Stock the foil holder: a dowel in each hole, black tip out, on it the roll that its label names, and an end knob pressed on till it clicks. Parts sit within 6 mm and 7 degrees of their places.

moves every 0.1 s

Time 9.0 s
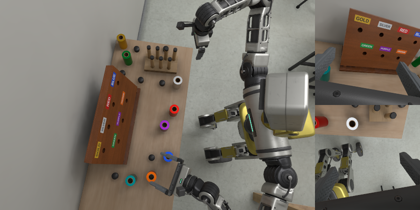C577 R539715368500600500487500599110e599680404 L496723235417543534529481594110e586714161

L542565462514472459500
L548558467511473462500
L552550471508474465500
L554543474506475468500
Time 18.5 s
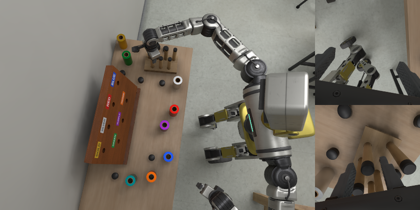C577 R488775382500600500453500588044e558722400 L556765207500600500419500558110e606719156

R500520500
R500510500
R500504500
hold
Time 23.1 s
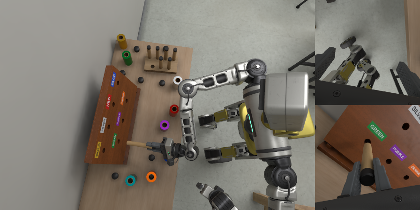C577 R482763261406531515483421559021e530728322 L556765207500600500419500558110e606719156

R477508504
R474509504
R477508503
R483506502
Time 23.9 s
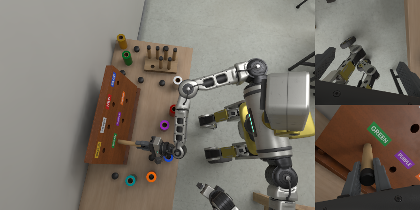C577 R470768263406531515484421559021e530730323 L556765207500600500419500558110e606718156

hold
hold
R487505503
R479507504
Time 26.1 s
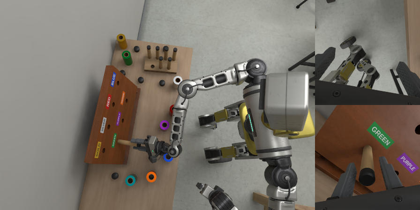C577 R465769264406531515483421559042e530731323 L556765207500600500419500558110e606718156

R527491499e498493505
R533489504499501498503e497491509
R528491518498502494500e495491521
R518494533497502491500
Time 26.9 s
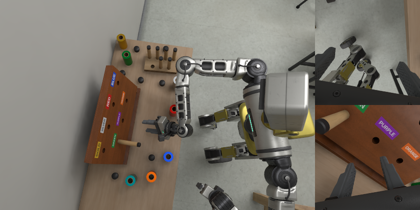C577 R480764289417553516469432566045e528725351 L556765207500600500419500558110e606718156

R500500557496504486500
R501500557496504485500
R502500556495504485500
R502500556495504486500e525491547
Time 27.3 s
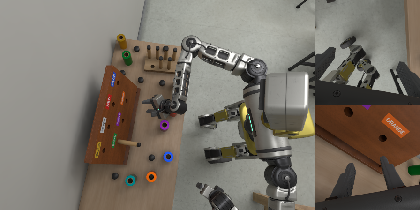C577 R480764313431571516459445573045e536723375 L556765207500600500419500558110e606718156

R502500556495503486500
R501498556495503486500
R501499556496504486500
R502499556496504486500
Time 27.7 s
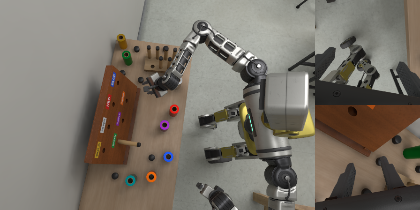C577 R481764338449585513453459578045e548720391 L556765207500600500419500558110e606718156

R502498555495504486500
R502498555495504486500
R503498556496503486500
R503498556496503486500e512494509 Le500500499
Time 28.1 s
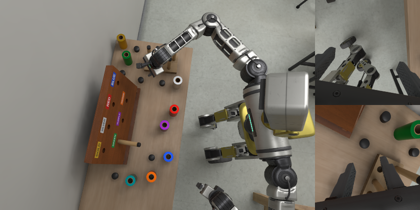C577 R482763362469595509450476583045e557719400 L556765207500600500419500558110e606718156

R502498555496504486500e506495504
R502498554496504486500e501496499
R503498552496503486500
R502497548496503488500
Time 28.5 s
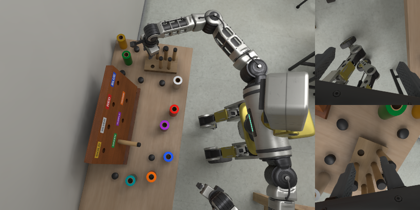C577 R483762386490599503451493587045e558717400 L556765207500600500419500558110e606718156

R502498536497502491500
R501499523499501494500
R500499511500501497500
hold
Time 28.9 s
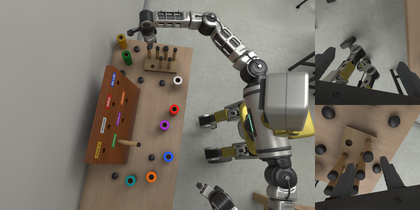C577 R483761397500600500453501588045e555716398 L556765207500600500419500558110e606718156

R500500500
hold
R500501500
R500506500
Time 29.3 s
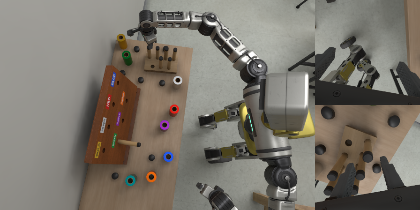C577 R483762397500600500453500588045e555716398 L556765207500600500419500558110e606718156

R500513500
R500523500
R500531500
R500531500
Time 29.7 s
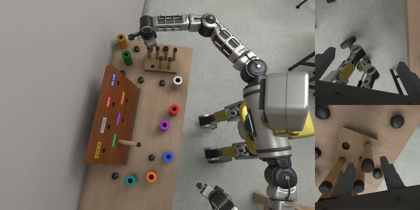C577 R483773397500600500453500588045e555719398 L556765207500600500419500558110e606718156

R500525500
R500516500
R500509500
hold
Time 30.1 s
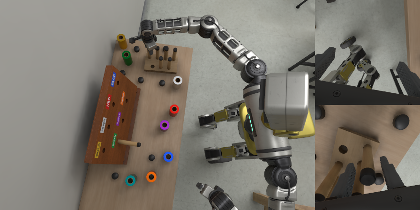C577 R483779397500600500453500588045e556722398 L556765207500600500419500558110e606718156

hold
R500500500500500500465
hold
hold
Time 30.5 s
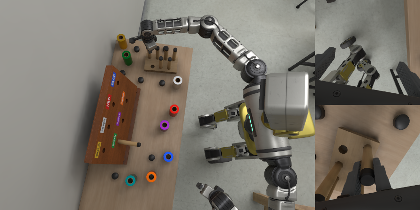C577 R483779397500600500453500588021e556722398 L556765207500600500419500558110e606718156

hold
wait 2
R500494500
R500486500
R500474500e500488501
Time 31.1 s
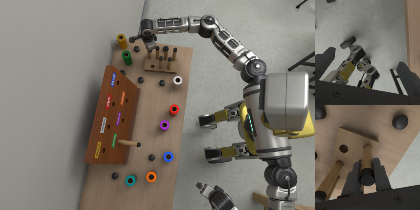C577 R483776397500600500453500588021e556721398 L556765207500600500419500558110e606718156

R500465499
R499463493500500501500
R499467484501499502500
R498476470502499504500
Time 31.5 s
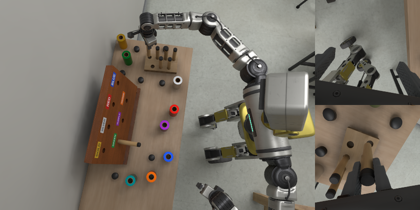C577 R483761394498600501452499588021e555716398 L556765207500600500419500558110e606719156

R497484457502499506500
R496490450502498507500
R496493447502498508500
R496494445502498508500e489496491
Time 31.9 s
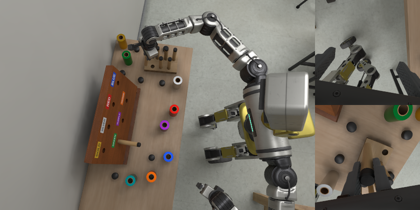C577 R482756373488599504451490587021e554716397 L556765207500600500419500558110e606719156

R496494445502498507500e486496488
R496493445502498508500e485496486
R496493446503498508500
R495492446503497510500
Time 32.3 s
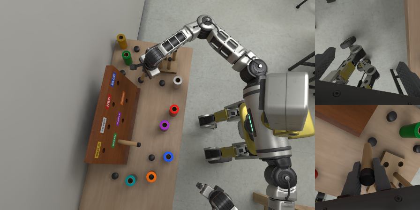C577 R480754352477597507450482585021e548714391 L556766207500600500419500558110e606719156

R494492446503497512500
R494492446504497513500
R494492446505496514500e480493471
R494491446505496515500
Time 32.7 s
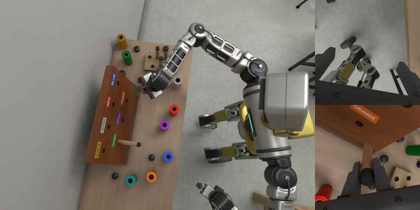C577 R478750325457590512451466580021e539712379 L556765207500600500419500558110e606719156

R494491446505496516500
R494491446505496515500
R494491446505496515500
R494491446505496515500e487492455
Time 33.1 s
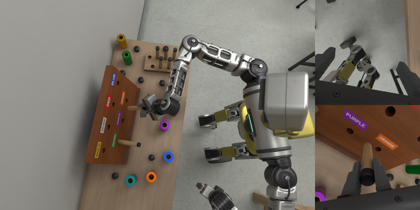C577 R475746302437576515457449574021e531710362 L556765207500600500419500558110e606719156

R494490445505496516500
R494489445505496516500
R493490445505496516500
R493490446505496516500
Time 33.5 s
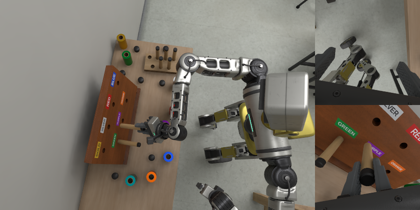C577 R472741277420558517467434568021e528708340 L556765207500600500419500558110e606719156

R493490446505496516500e505497447
R493490448505496515500
R494490453505496513500
R496493466504497510500
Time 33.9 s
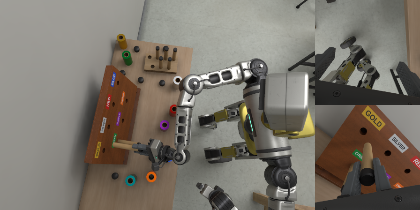C577 R470737255408537515479423561021e531708317 L556765207500600500419500558110e606719156

R497496479502498507500
R498498490
hold
hold
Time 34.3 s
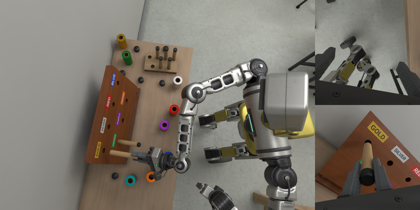C577 R469736249406531514483421559021e533709311 L556765207500600500419500558110e606719156

hold
hold
R490504503
R480507504
R477508505
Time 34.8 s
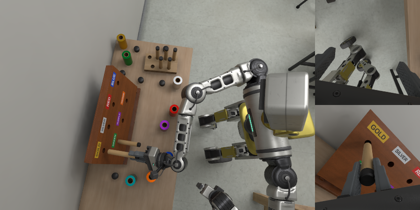C577 R465737250406531515483421559021e533711311 L556765207500600500419500558110e606719156

R479506504
R484505503
R489504502
R492503502
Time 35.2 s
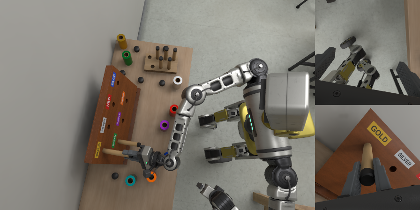C577 R459739251406531515483421559021e533713310 L557765207500600500419500558110e606719156

hold
hold
hold
R487505503
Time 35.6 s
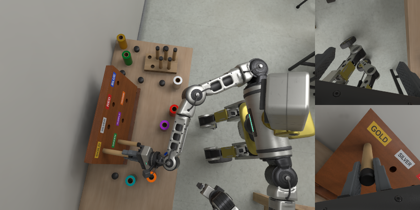C577 R458739251406531515483421559021e533713310 L557765207500600500419500558110e606719156

R480507504
R476508505e501505495
R476508505e502504496
R482506504500499501500
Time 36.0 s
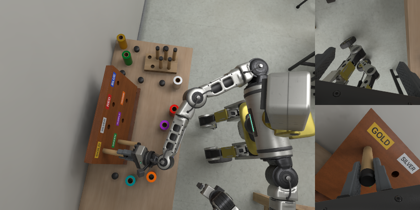C577 R453741251406531515483421559021e534714308 L557765207500600500419500558110e606718156

R488505504
R494504503
R499502502
R500501502
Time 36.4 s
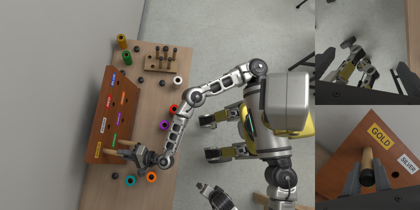C577 R453741251406530514484421559021e534714309 L556766207500600500419500558110e606718156

R500501502500501499521
hold
R501500500500500499500
hold
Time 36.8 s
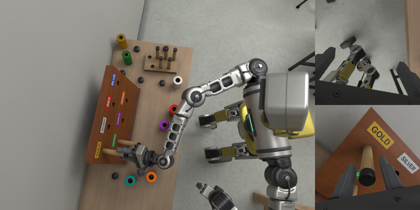C577 R453741252406531515483421559042e534714309 L556765207500600500419500558110e606718156

hold
hold
R507498499
R516495498
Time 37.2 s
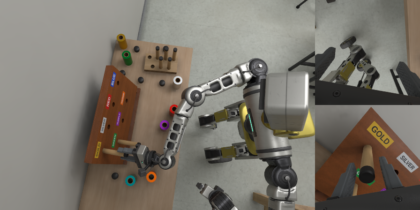C577 R454741252406531515483421559042e534714310 L556765207500600500419500558110e606718156

R527492499500500499500
R534491503499501498503e496487513
R532495517498502495500e494484524
R526502532497502491500e490490536
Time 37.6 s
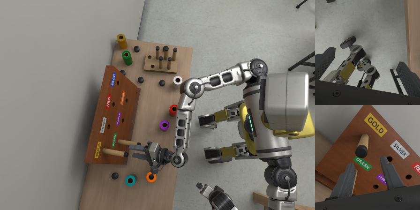C577 R469738256408536515480423560045e531709316 L556766207500600500419500558110e606719156

R519507545496503488500e489496547
R514510553495504486500e492497553
R512513555495504485500
R512512555496504485500
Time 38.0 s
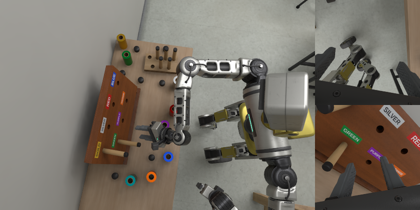C577 R474741275416552516469431566045e528708338 L556766207500600500419500558110e606719156

R513512556496504485500
R513512556495504485500
R513513556495504485500e512504552
R513513555495504485500e516504550
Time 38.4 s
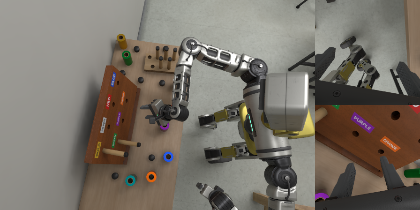C577 R481747302433572515458446573045e531710362 L556765207500600500419500558110e606719156

R513511555495504485500e520503548
R514511555495504485500
R514510554495504486500
R514511554496504486500
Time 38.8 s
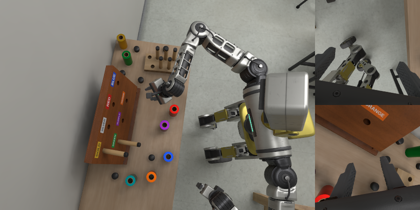C577 R487752326451586513453461579045e541712383 L556765207500600500419500558110e606719156

R513511554496503485500
R513510553495503485500
R514510553495504486500
R514510553496504486500
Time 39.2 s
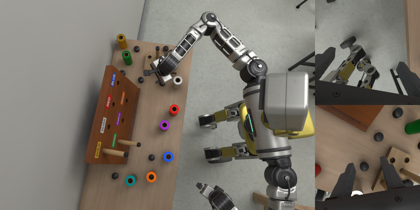C577 R492756350471595508450478584045e554715397 L556765207500600500419500558110e606719156

R514510554496504486500e527499519
R514509553496504486500
R514508550496503486500
R513508546496503487500
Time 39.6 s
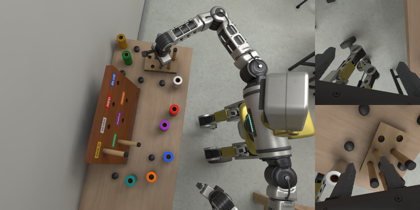C577 R498760372492600502451494587045e565715404 L556765207500600500419500558110e606719156

R509506535497503491500
R505503522498502494500
R503501510
hold
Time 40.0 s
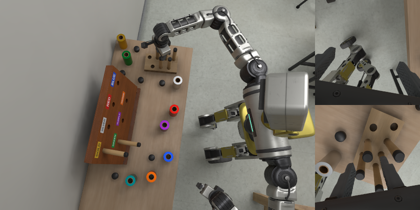C577 R501761381500600499453501588045e567716406 L556765207500600500419500558110e606719156

hold
hold
R499506499
R499513499
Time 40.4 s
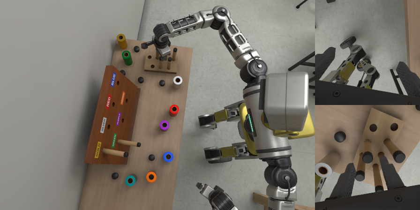C577 R500762381500600500453500588045e568716406 L556765207500600500419500558110e606719156

R500523500
R500531500
R500531500
R500525500
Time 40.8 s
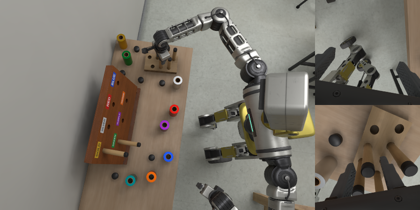C577 R500775380500600500453500588045e568719406 L556765207500600500419500558110e606719156

R500516500
R500509500
hold
hold
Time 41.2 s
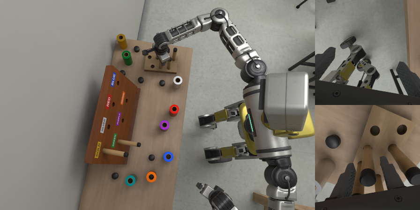C577 R500779380500600500453500588045e568720406 L556765207500600500419500558110e606719156

R500500500500500500465
hold
hold
hold
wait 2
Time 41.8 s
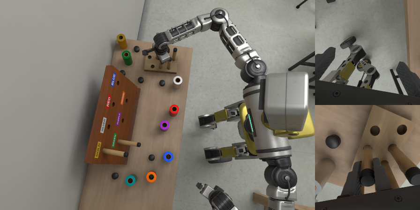C577 R500779380500600500453500588021e568720406 L556765207500600500419500558110e606719156

R500494500
R500486500
R500475500
R500467499
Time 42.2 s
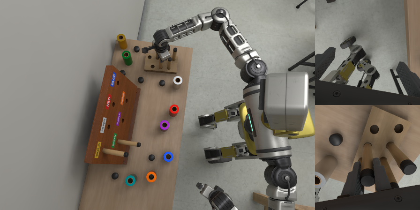C577 R500771380500600500453500588021e568719406 L556765207500600500419500558110e606719156

R498464494501499502500
R496467487502499504500
R493474475503498508500e494491496
R489481463504497512500
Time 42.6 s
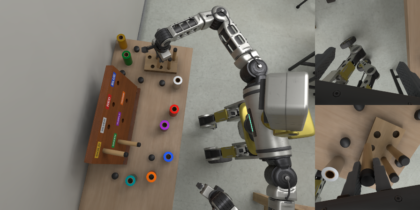C577 R498758372491599503451492587021e566716405 L556765207500600500419500558110e606719156

R487487455505496515500
R485489450505496517500
R485490449505496517500
R486490449506496517500
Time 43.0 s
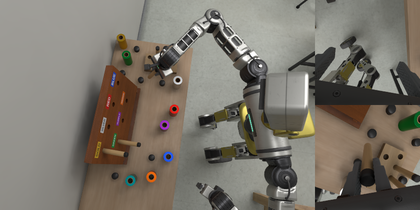C577 R493754354469595509450476583021e558714400 L556765207500600500419500558110e606718156

R486490449506495517500e473494478
R486489449505495517500e472493474
R486488449505496517500e471493470
R486488449506496517500
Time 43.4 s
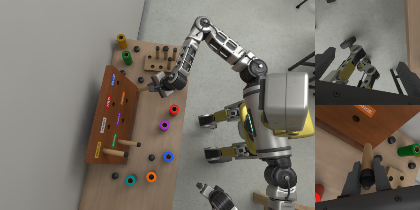C577 R486748328442580515455454576021e546712389 L556765207500600500419500558110e606719156

R486488449506496517500
R486488449505496517500
R487488449505495517500
R487488448506495517500
